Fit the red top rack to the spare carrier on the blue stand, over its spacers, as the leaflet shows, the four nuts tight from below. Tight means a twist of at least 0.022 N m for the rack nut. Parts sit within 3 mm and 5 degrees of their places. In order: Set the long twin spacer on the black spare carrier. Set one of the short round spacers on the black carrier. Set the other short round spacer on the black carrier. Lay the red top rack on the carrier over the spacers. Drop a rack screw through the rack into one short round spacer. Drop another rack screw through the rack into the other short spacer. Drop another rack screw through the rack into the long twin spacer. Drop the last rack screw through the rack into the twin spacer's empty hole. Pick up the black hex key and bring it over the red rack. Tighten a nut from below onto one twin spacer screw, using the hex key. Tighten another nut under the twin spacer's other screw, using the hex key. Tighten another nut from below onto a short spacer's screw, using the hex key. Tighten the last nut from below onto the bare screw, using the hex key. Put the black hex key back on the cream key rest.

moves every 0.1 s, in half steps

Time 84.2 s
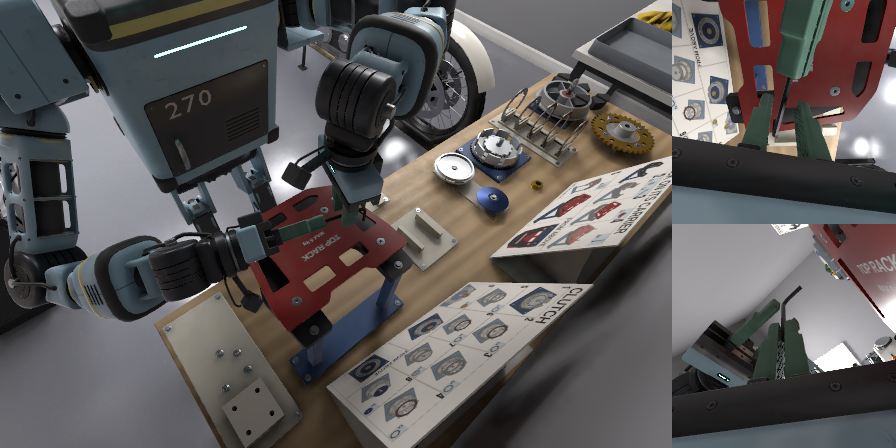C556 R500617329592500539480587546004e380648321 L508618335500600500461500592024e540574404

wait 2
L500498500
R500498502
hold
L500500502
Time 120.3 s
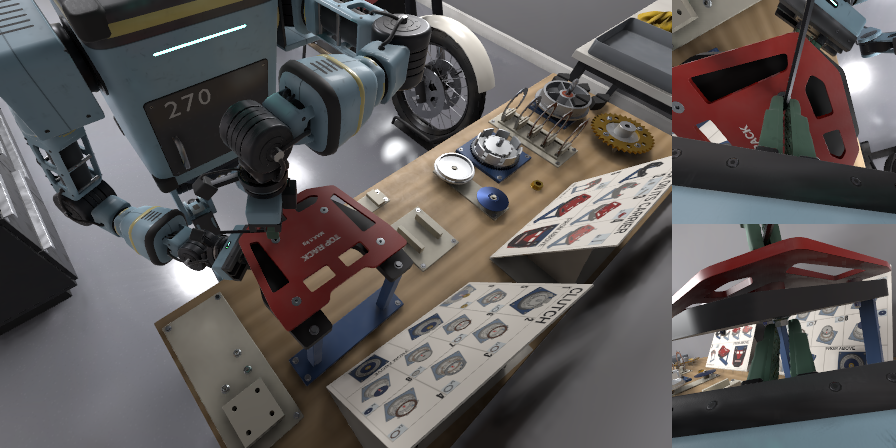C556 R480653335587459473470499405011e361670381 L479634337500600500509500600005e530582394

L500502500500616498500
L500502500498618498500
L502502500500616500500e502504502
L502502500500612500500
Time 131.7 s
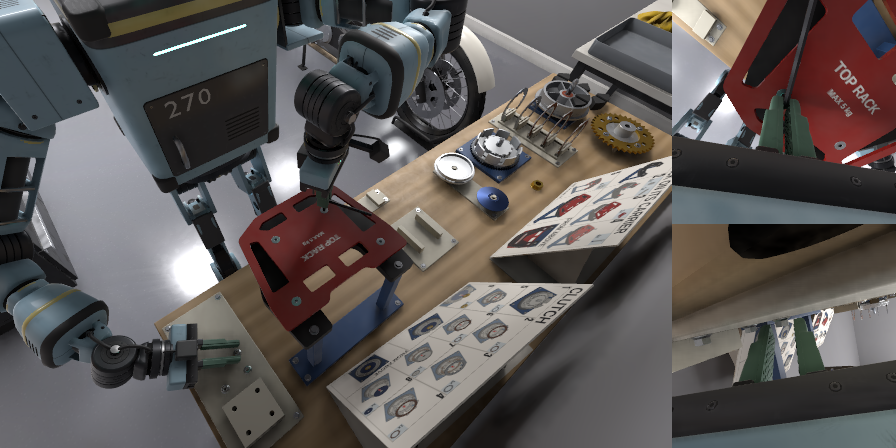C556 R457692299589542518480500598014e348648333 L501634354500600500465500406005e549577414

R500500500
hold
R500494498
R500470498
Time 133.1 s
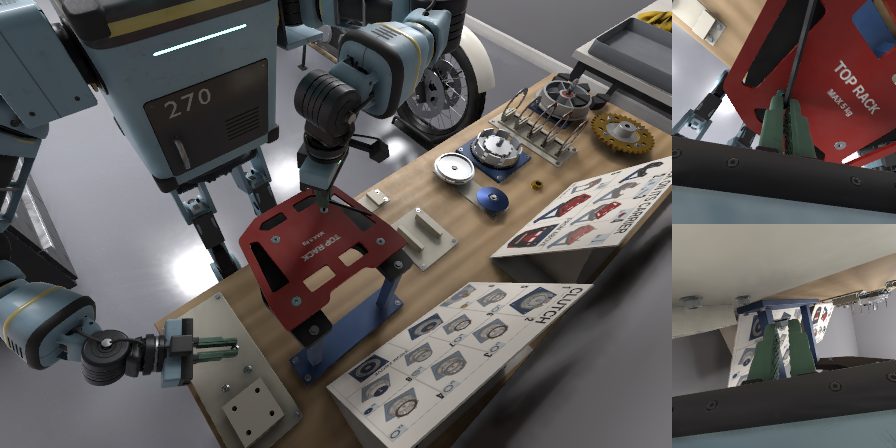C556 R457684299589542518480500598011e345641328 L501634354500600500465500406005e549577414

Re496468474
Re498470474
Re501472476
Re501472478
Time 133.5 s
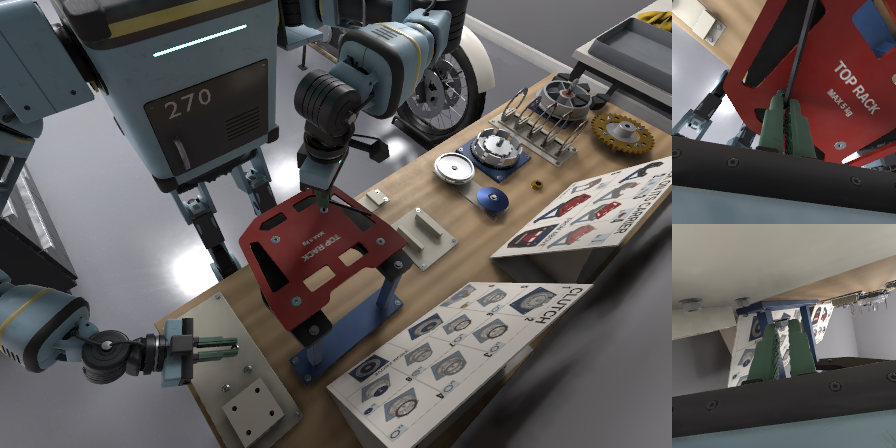C556 R457684299589542518480500598011e344634322 L501634354500600500465500406005e549577414

R503494504512506500500e500474484
R507484517547526501500 L500502500
R510476527577546501500 L500502500500504500500
R511474533592550497500 L500502502500514500500
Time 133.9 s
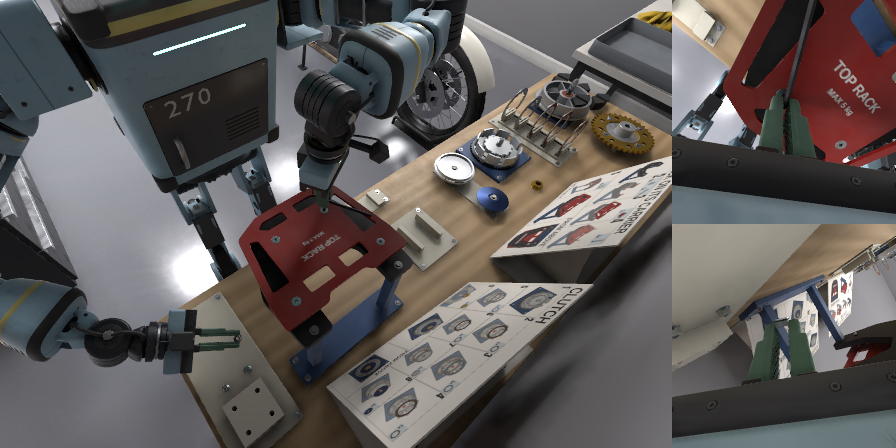C556 R459680303593536512503460592011e342630321 L501634354500600500463500407005e548577414

R510470531594548493500 L500502500500512500500
R510470529596546492500 L502502500500484500500
R510470529596542490500 L502502500500472500500
R510472531595538486500 L500502502500502500500e500494500
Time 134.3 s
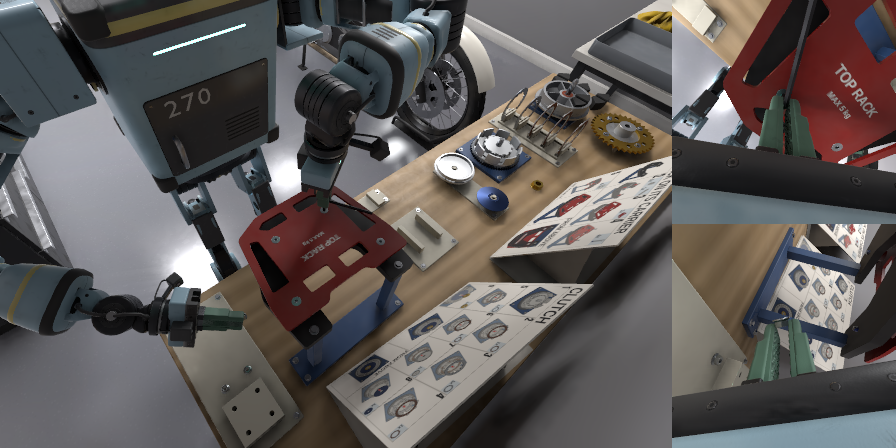C556 R461674310597523501522409536011e338633325 L501634354500600500469500405005e549577414

R510472531596536482500 L500502502500524498500
R510470531598532478500 L500502502500498500500
R510470531596528476500 L498500500500476500500
R513472533593522472500 L500500498500502500500
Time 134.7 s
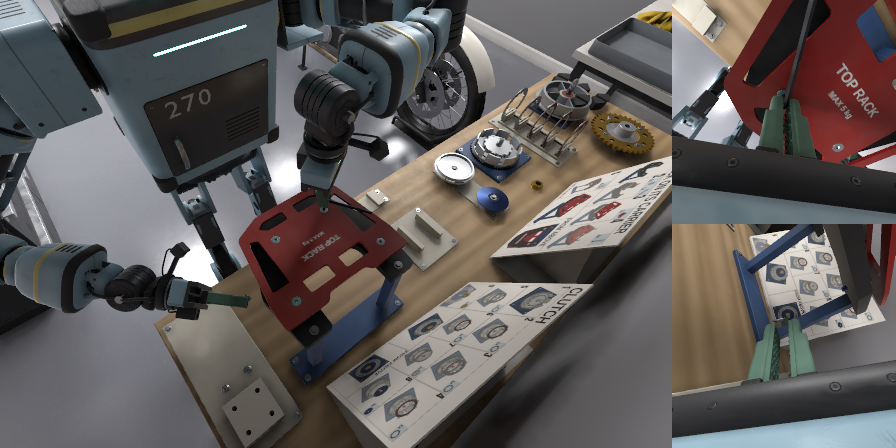C556 R463668317599510490505409460011e336643337 L501634354500600500469500405005e549576414

R515472534589518471500 L500500498500524500500
R518474538583516470500 L502500498500498500500
R524476543573512471500 L502500500500476500500
R534480552559508471500 L502500500500502500500
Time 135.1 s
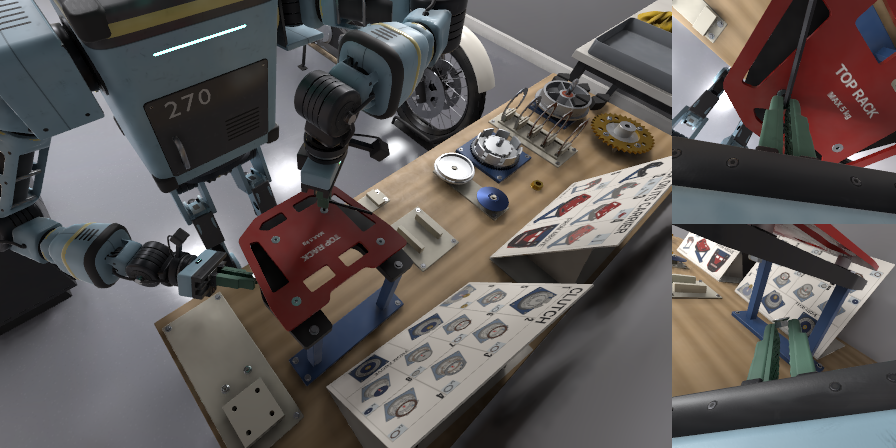C556 R468662326598496481482449416011e339656354 L501634354500600500469500405005e549577414

R543484560544504471500 L502500502500524500500
R550486568532502471500 L500502502500498500500
R554486569526500472500 L498502502500476500500e498492500
R555488571526498472500 L498500500500502500500
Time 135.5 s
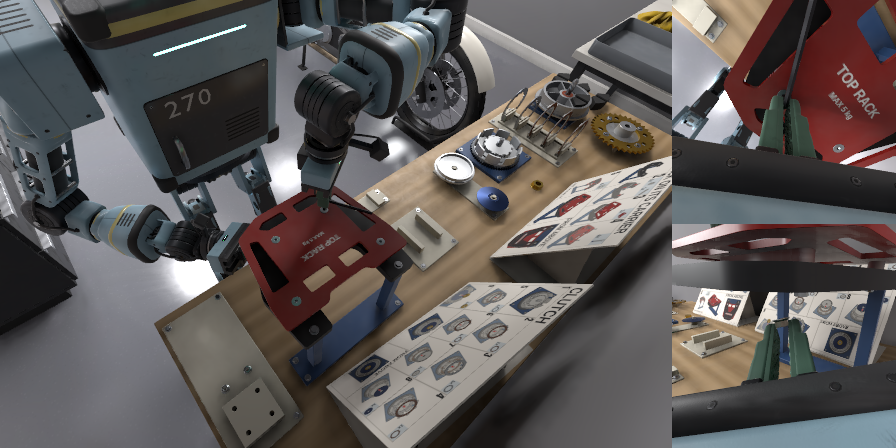C556 R480659341595480477473477407011e351666371 L501634354500600500469500405005e549577414

R553488571524500472500 L498500500500528500500
R555488571524500472500e563522560 L500502500500510500500
R547488562523500475500 L502502500500488500500
R527494534512500486500
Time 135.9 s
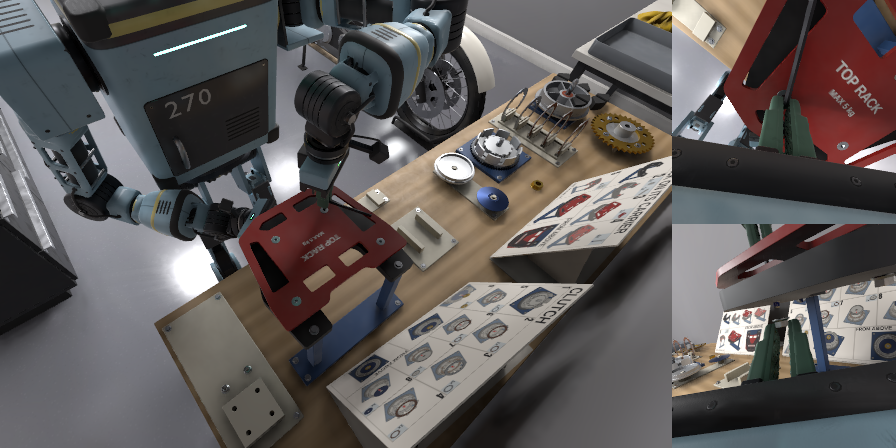C556 R490657356590466472470500405011e365671385 L501634354500600500464500407005e549577414

L500502498500496500500
R498500500500498500500
hold
L500502500
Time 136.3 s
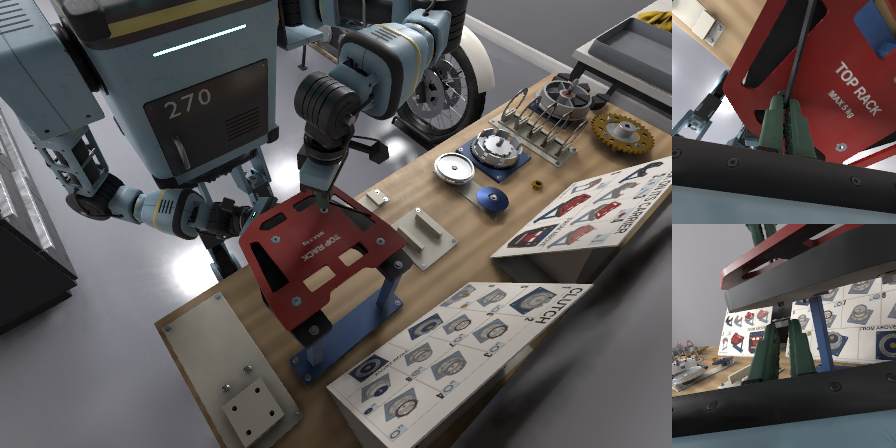C556 R490657356590466473471500404011e366671385 L501635354500600500465500406005e549577414

hold
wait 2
R500502498
hold
hold
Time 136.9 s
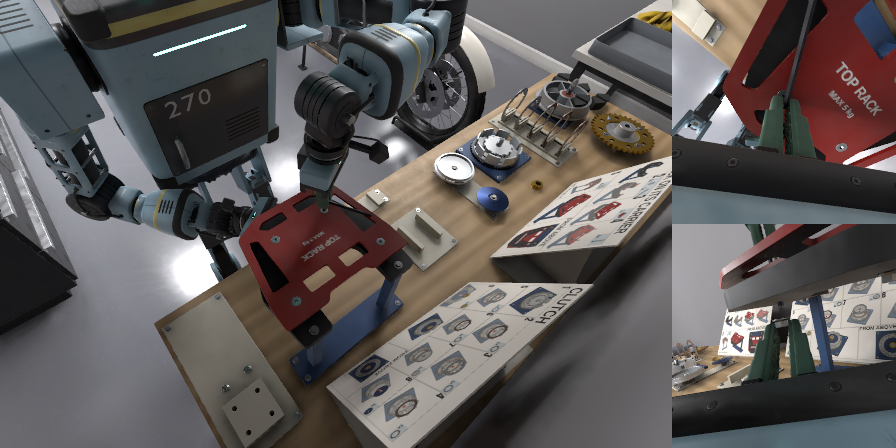C556 R490657356590466473471500404011e365671385 L501635354500600500465500406005e549577414

R519498493497500494500 L500502500500466500500
R539496488496500488500 L500502500500430500500
R547494487496502486500 L500502498500418500500e498488500
R543494490496502486500 L500502500500418502500
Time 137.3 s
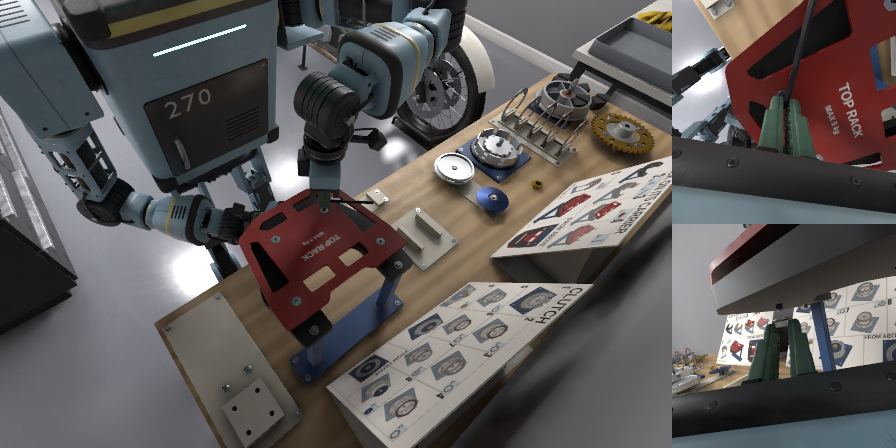C556 R497656354587459473470500405011e374673381 L501635354500600500506500400005e548576414

R529490494497500490500 L500502500500418502500
R516490496 L500502500500424500500
R506492497 L500502500500452500500
R502492498
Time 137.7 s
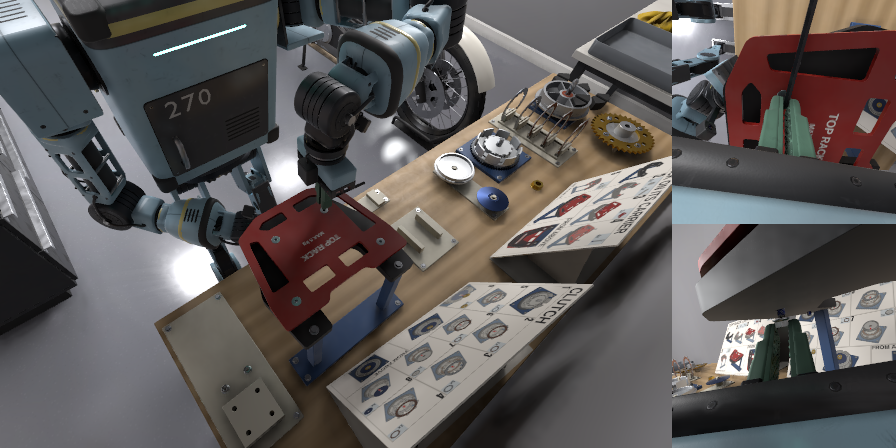C556 R502654353585455474470500405011e379673380 L501635354500600500555500416005e548575414

R500494498 L500502500500498500500
R500492500500500498500
R500496500
hold
hold
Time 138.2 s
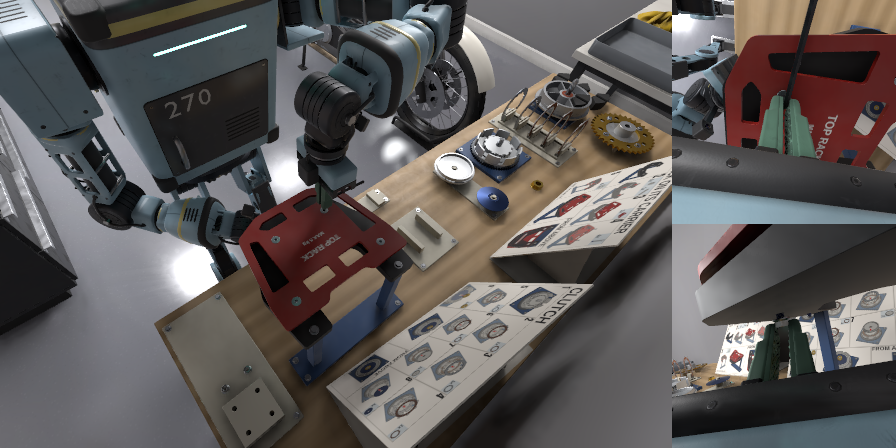C556 R502654353585455473470500405011e379673380 L501635354500600500556500417005e548575414

R500498500 L500502500500548500500e498498500
R500500500 L500500500500594498500
R500502500500500500500 L500502500500610498500
L500504500500610500500
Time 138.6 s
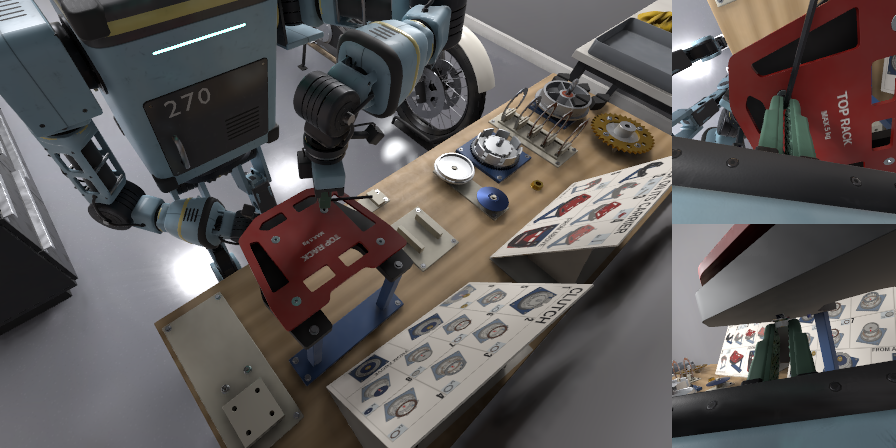C556 R502654353585455474470500405011e379673380 L501635354500600500504500400005e548576414

L500500500500610500500e502508500
R502500498 L500500500500610498500
L500500500500610498500
L500500500502608500500
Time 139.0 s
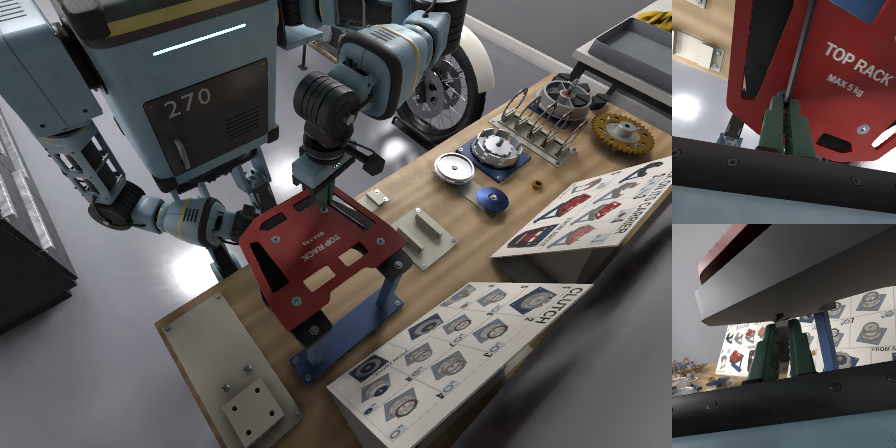C556 R502654353585455474470500405011e379673379 L501635354500600499428500431005e549578414

L500500500502608500500e502506500
L500500500500610500500
L500500502500610500500
L500500500500610498500e500506500
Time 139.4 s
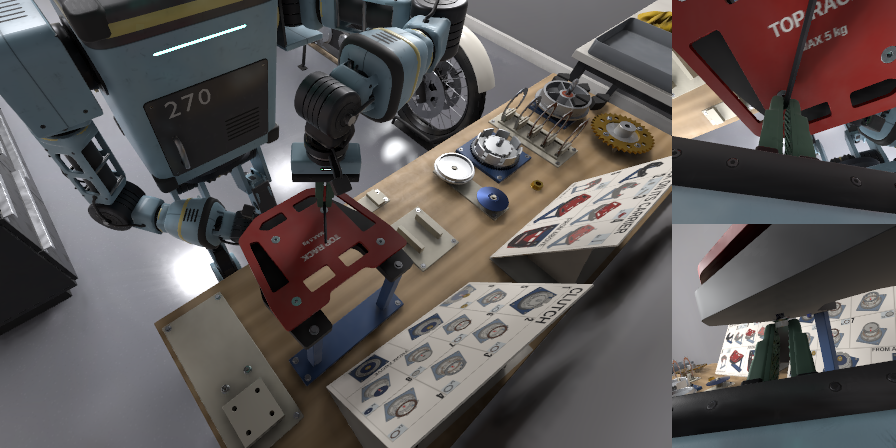C556 R502654353585455474470500405011e379673379 L501635354500600500400500507005e549580414

L502500500500610498500
L502500500500608500500
R500502500 L502500500500608500500e502504500
L502500500500608498500
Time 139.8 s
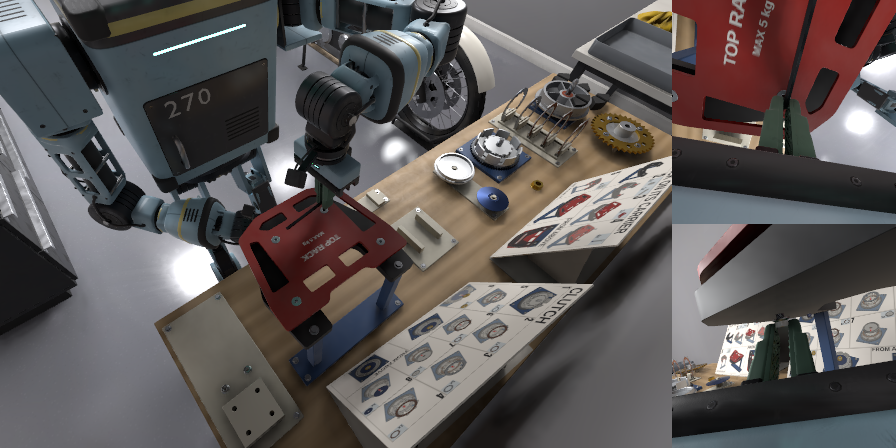C556 R502654353585455474470500405011e379673379 L501635354499600500438500579005e549582414

L500500500500610498500
L500500500500610498500
L502500500500610498500e498502500
L502500500500610498500
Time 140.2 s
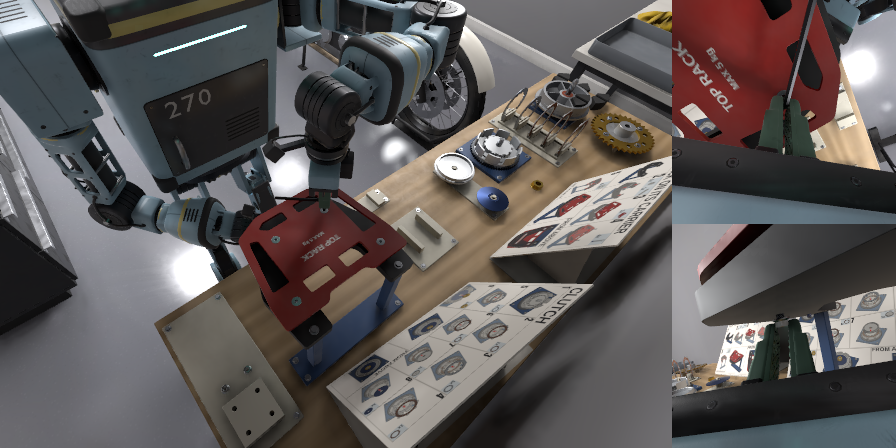C556 R502653353585455474470500405011e379673379 L501635354500600500517500599005e549583414

L500500500500610500500
L500500500500610500500e500504498
L500500500500610498500
L500500500500610498500
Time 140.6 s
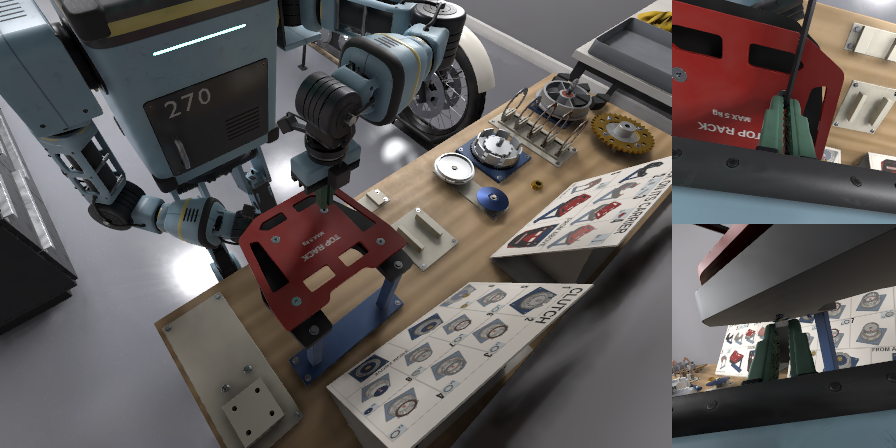C556 R502653353585455474470500405011e379673379 L501635354500600500585500553005e549584414

L500500500500610498500
L500500500500608500500e500500498
L500500500500610500500
L500500500500602500500
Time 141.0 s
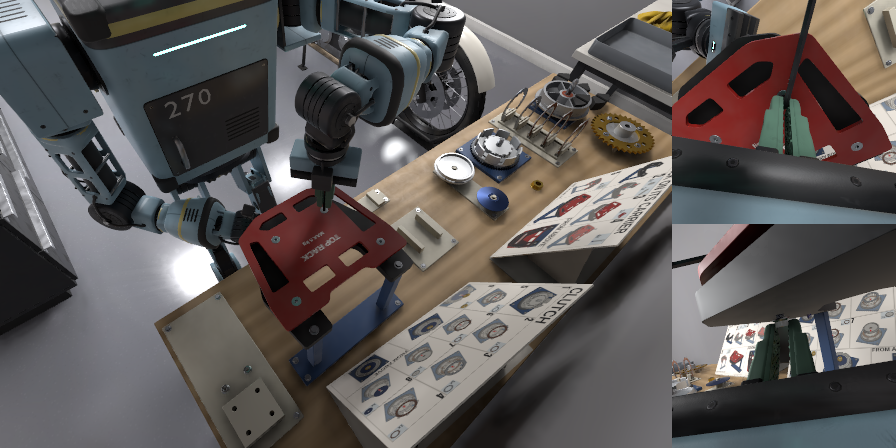C556 R502653353585455474470500405011e379673379 L501635354500600500596500473005e549585413

L500500500500564498500
hold
hold
hold
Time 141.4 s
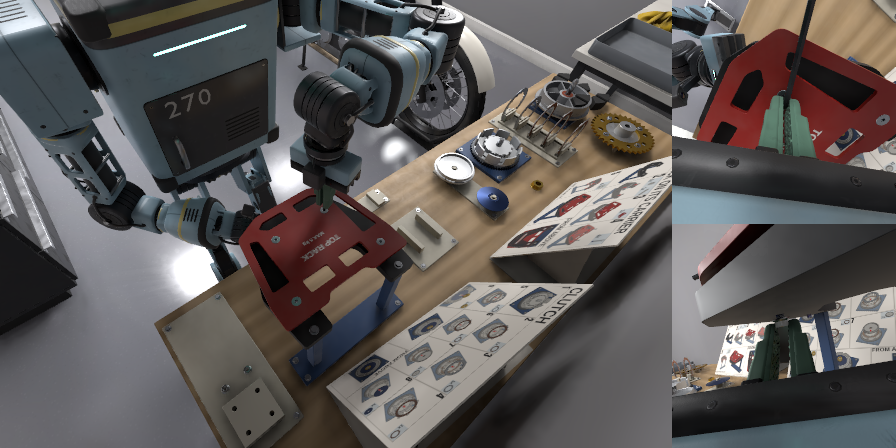C556 R502653353585455474470500405011e379673379 L501635354501600500585499447005e549586413

R500500500500500500510 L500500500500452502500e500494502
R500500500500500500507 L502500500500402502500
R500500500 L502500500500384502500
L500500500500384500500e500492500
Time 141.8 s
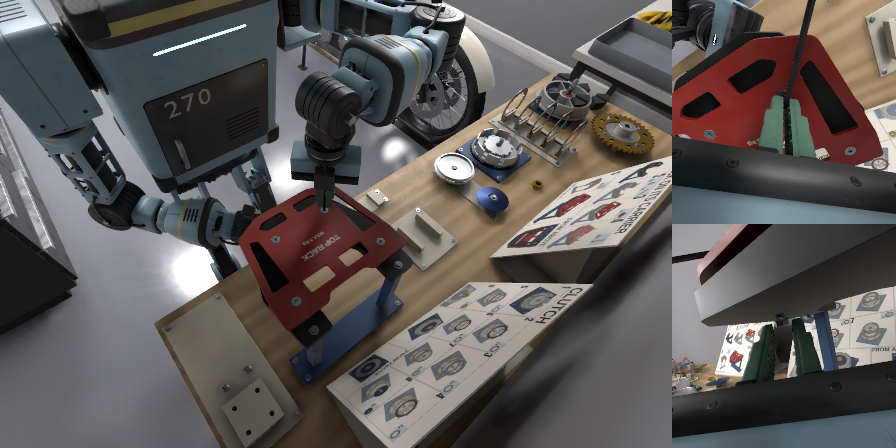C556 R502654352585455474470500405018e379673379 L501635354500600500600500503005e549585414

L500500500500384500500
L500500500500384500500
L502500500500386502500e500492500
L500500500500388502500
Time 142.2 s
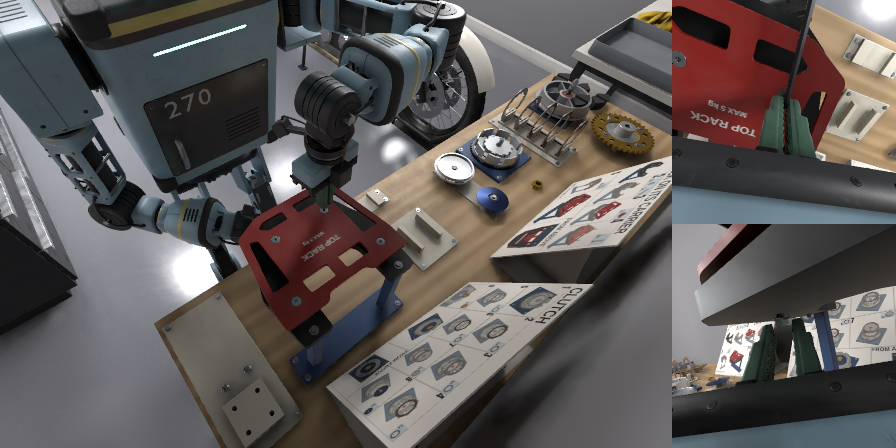C556 R502654353585455474470500405018e379673379 L501635354500600500561500579005e549584414

L500500500502390500500
L500500500502390500500
L500500500500388500500e500490502
L500500502500388500500
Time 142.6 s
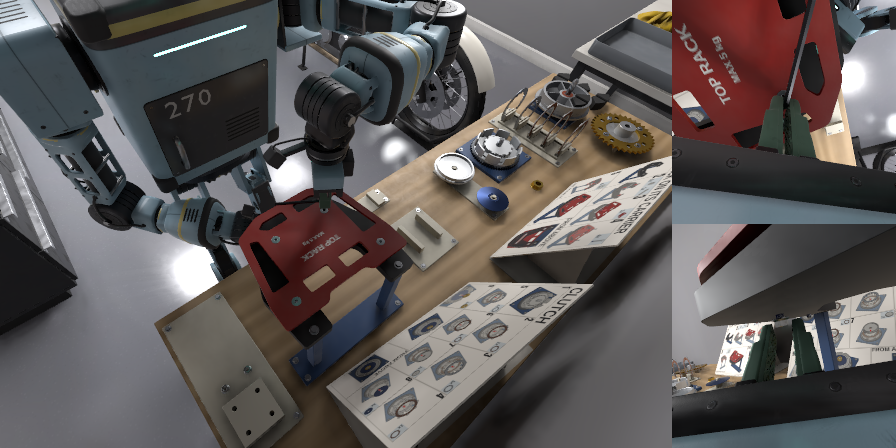C556 R502653352585455474470500405018e379673379 L501635354500600500480500598005e549582413

L500500500500390502500
L500500500500390502500e500492502
L500500500500386500500
L500500500500384500500
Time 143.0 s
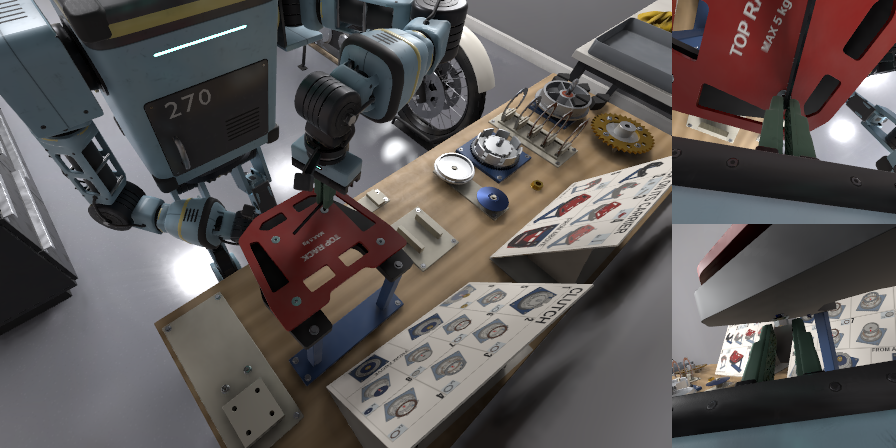C556 R502653352585455474470500405018e379673379 L501634354500600500413500550005e549581414

L500502500500384502500e498492502
L500500500500384502500
L500500500500384500500
L500502500500384500500e500490500
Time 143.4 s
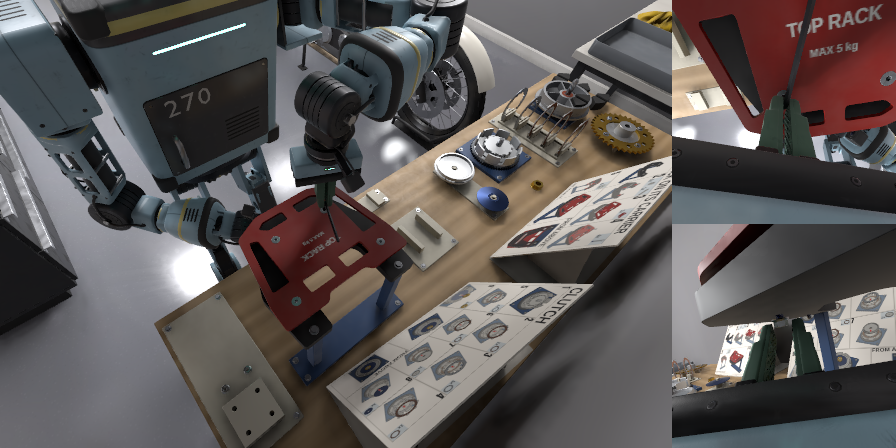C556 R502654353585455474470500405018e379673379 L501635354500600500407500464005e549579414

L500500500500384500500
L500500500500384502500
L500500500500382502500e498488500
L500500500500384500500
